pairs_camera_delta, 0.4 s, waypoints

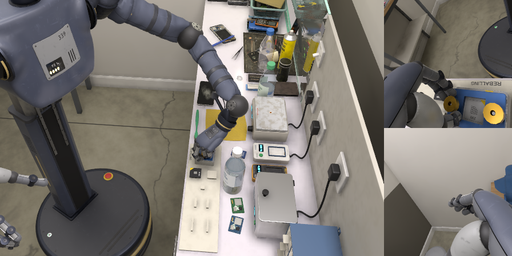R -292 144 676, 83 46 32, -13 71 -69, 96, tips 15 -12 123, 21 106 124, 4 106 125, -13 107 122, -28 104 102. L 46 90 1328, 0 67 74, 86 -37 34, 23, tips 16 -27 124, 24 -65 125, 6 -66 125, -10 -43 55, -22 -42 51. Base. Camera 1097, 1 -68 -74

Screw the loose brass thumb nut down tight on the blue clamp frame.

R: position x=+0 y=+0 z=+0 rotation rx=+0.0 ry=+0.0 rz=+0.0 | L: position x=-1 y=-2 z=+0 rotation rx=+0.2 ry=-32.2 rz=-35.1 grip=+3 thumb thumb_x=-1 thumb_y=+1 thumb_z=+0 index index_x=+0 index_y=-3 index_z=+0 middle middle_x=+0 middle_y=-1 middle_z=+0 ring ring_x=+0 ring_y=+2 ring_z=+4 little little_x=+0 little_y=+1 little_z=+3 | base forward=+0 left=+0 turn_left=+0.0
